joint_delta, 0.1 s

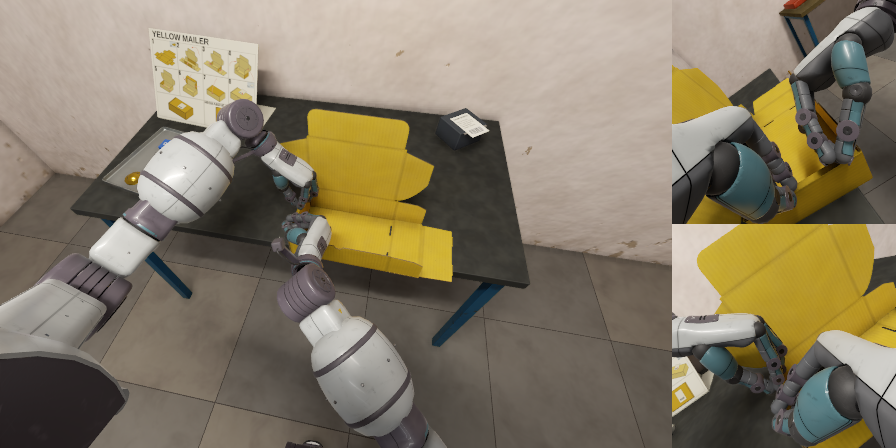R joints 13 4 -49 109 -36 -54 119, 544 215 890, 49 74 -46, 81 -59 -8, 0, tips 21 50 153, 30 65 154, 6 61 153. L joints 39 36 -25 92 78 -88 -66, 625 218 882, 0 -1 -100, 2 100 -1, 0, tips 22 -49 153, 30 -64 155, 6 -63 153. Torso joints 549. Base. Head 11 54. Camera 123 13 1519, 57 12 -81, 20 -98 0

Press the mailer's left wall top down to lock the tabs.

R501496500510507487487500t500502499i499498499m500501501 L497495495484493508487500t500496499i500502499m500500501 T499 B500500500
